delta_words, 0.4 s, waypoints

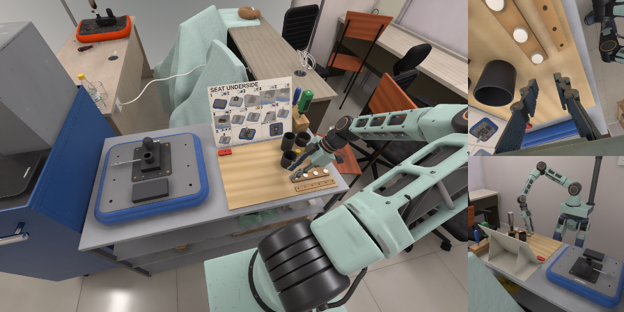R 254 694 469, -44 90 1, -1 0 -100, 33. Base. Camera 775, 0 78 62, 100 0 0

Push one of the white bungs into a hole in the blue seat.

R right 24 down 7 away 3 tipaway 0 B500500500
